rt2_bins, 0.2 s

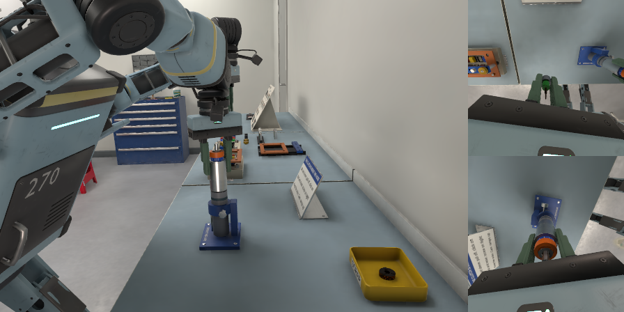R 422 103 172, 0 0 -100, -90 -44 0, 38. L 425 325 275, -1 0 -100, -18 -98 0, 16. Base. Camera 542 -631 386, -11 96 -25, 99 10 -4

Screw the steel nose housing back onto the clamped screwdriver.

0 128 128 128 128 128 121 255 128 128 128 128 128 128 255 128 128 128
